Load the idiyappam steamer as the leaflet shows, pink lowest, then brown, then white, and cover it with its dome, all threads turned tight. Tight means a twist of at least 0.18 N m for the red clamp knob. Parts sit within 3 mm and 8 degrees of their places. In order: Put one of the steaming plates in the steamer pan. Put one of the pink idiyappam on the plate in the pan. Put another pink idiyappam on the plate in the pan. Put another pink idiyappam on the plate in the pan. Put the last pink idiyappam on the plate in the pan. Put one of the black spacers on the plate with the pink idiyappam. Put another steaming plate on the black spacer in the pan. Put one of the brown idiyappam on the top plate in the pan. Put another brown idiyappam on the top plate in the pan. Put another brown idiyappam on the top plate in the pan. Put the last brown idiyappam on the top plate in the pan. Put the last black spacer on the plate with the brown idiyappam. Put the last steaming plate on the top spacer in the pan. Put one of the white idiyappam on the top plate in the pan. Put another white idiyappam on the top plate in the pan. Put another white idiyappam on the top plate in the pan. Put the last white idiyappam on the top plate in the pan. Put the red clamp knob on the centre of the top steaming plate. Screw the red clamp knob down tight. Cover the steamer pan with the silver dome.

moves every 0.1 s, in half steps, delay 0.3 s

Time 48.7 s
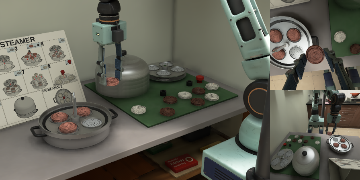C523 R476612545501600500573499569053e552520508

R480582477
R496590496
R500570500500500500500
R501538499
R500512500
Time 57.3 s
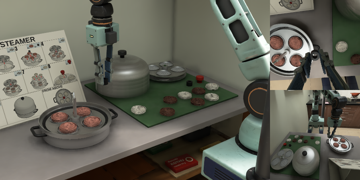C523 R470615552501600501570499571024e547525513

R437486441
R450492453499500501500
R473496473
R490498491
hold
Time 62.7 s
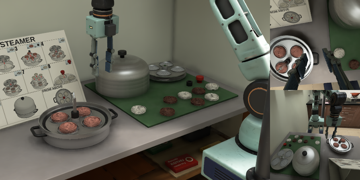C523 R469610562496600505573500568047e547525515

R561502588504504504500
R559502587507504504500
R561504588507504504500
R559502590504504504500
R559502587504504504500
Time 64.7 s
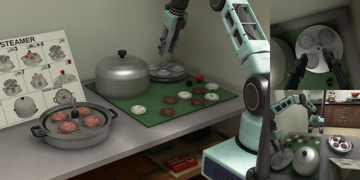C523 R534623656483596524581500558047e570550555

R495524509501500501500
R488548516
R490560515
R494554510
R496540504
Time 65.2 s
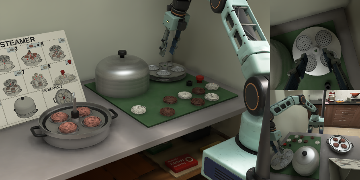C523 R534625658482595525581500558047e570551556

R497530503
R500518500
R500514500
hold
hold
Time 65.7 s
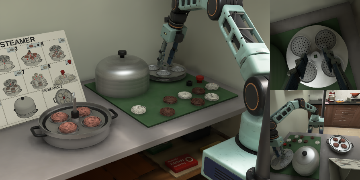C523 R532638660482595525581500558047e569557559

R500500500500500500472
hold
hold
hold
hold
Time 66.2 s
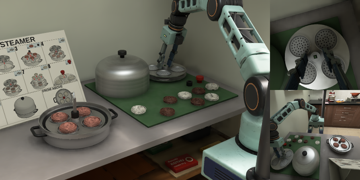C523 R532640660482595525581500558044e569558560

hold
hold
hold
R500472500
R499442499
R497412495
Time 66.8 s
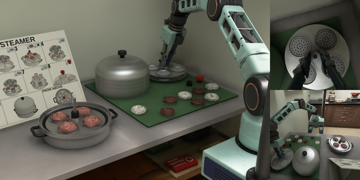C523 R533640660482595525581500558027e569558560

R492398485500502500500
R485396468
R474406451500502500500
R465430431
R457448416499502499500
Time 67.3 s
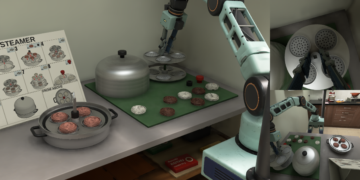C523 R531620658482595525582500557027e568553557

R455464409
R450472405499502499500e500440431
R452482407500504500500e500448433
R452488404
R449492401497502500500
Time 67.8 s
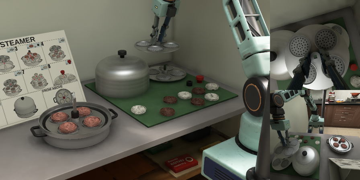C523 R521605637483595526583499556027e566534540

R449496401
R450500402497502500500
R452500404
R450502400499502499500
R449502401
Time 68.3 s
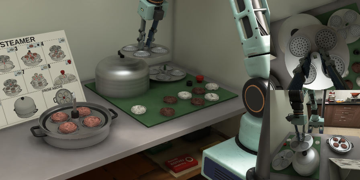C523 R507603611484595527584499554027e566522522

R450504402499502501500
R450506402499502501500
R452508404
R450508402499502499500
R450506402
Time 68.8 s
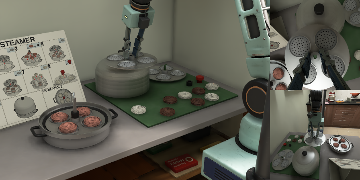C523 R493604584484595527586500552027e565516507

R452508404497502500500
R460508419
R468506437500502500500
R481502464
R494500489
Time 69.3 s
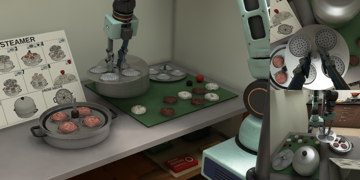C523 R480606558485595527587500550027e564514499

hold
R500498500499500501500
R500498500
hold
hold
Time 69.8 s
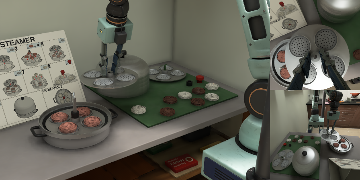C523 R476607552485595527587500549027e562514497

hold
R482500487
R463500472
R439502457
R426502445
R417502440
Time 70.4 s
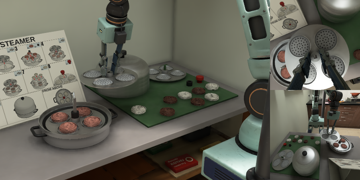C523 R475607551484595527587500549027e562514497

R418500438
R435504450
R453510466
R475518483
R493524493
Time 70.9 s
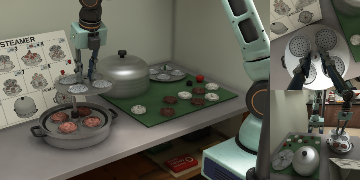C523 R455607537485595527587500549027e548520498

R500524500
R500524500
R500520500
R501516499
hold
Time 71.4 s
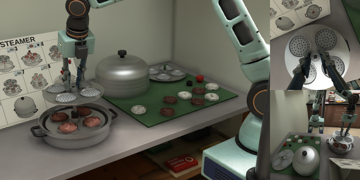C523 R449612532485595527587500549027e543523498

hold
R500498500
hold
hold
R499502501
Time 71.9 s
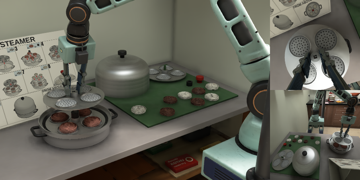C523 R449616532485595527587500549027e542523499

R499508501
R499516501
R500524500
R500536500
R500546500
R500542500
R500528500
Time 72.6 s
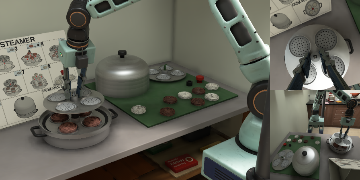C523 R448620533484595527587500549027e541524499

R500516500
R500510500
R500506500
hold
hold
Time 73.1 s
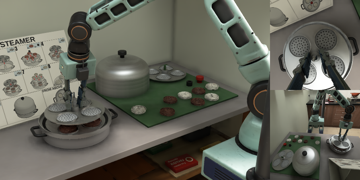C523 R448629533484595527587500549027e538526500

R500500500500500500515
hold
hold
hold
hold
hold
